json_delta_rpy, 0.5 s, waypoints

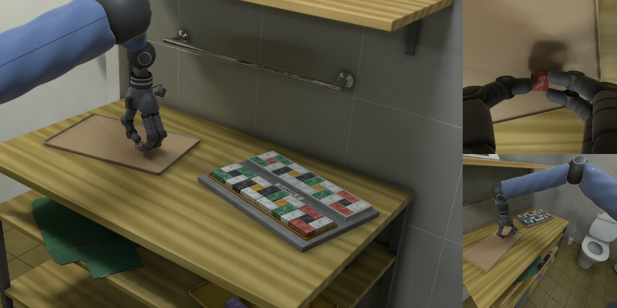R 889 -91 35, 0 1 -100, -7 -100 -1, 20, tips 0 -22 159, 15 20 160, -15 20 161. Base. Camera -149 -1284 793, 69 57 -44, 66 -75 5

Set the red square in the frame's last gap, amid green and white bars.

{"arm": {"position": {"x": 3.2, "y": -16.3, "z": 22.9}, "rotation": {"roll": -0.5, "pitch": 0.2, "yaw": -13.5}, "grip": 0.03, "thumb": {"thumb_x": 0.0, "thumb_y": 2.7, "thumb_z": -1.5}, "index": {"index_x": 0.0, "index_y": -3.0, "index_z": -1.1}, "middle": {"middle_x": 0.0, "middle_y": -2.5, "middle_z": -1.1}}}
